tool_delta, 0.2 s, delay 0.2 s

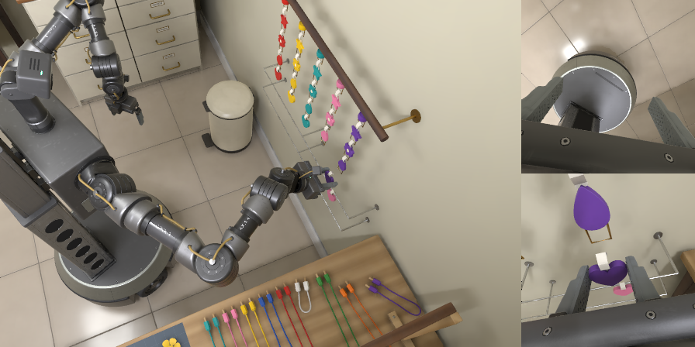R 264 1147 601, 81 47 36, 40 0 -92, 45. L -469 1340 956, 0 100 0, 93 0 -36, 110. Base. Camera 2085, 4 88 47, 100 -4 0

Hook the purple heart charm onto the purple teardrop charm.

R513500525500500500499 L500500500 B500500500
